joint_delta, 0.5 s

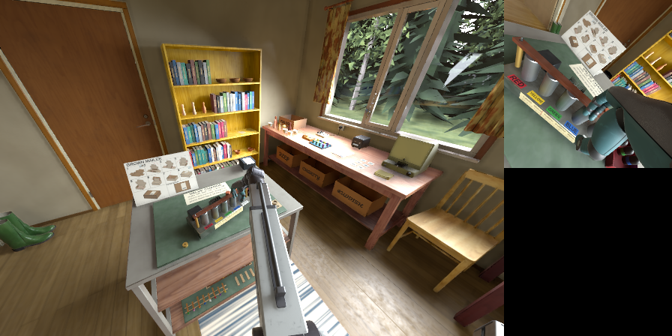R joints 34 97 105 26 -69 -46, 644 -291 165, 1 -1 -100, 99 16 1, 37, tips 15 22 122, 23 73 123, 6 73 123, -9 31 78, -18 32 70. Torso joints 588. Base. Camera 24 113 797, 67 -54 -51, -63 -78 0

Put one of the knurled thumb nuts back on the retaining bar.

R569459497542483388501t500500500i500500500m500500500r500500500l500500500 B500500500
